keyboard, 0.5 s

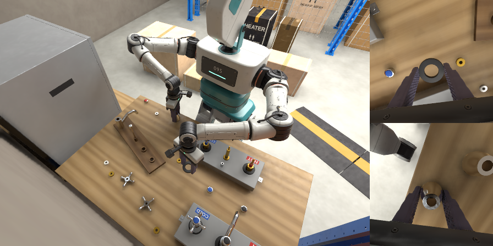R -75 852 740, 0 100 0, -34 0 -94, 47. L -5 783 381, -1 100 -1, -69 0 73, 54. Base. Camera 870, -2 78 63, 100 3 0

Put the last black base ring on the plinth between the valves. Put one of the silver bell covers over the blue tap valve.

R> x11 L> d91 r62 w31 q5 x11
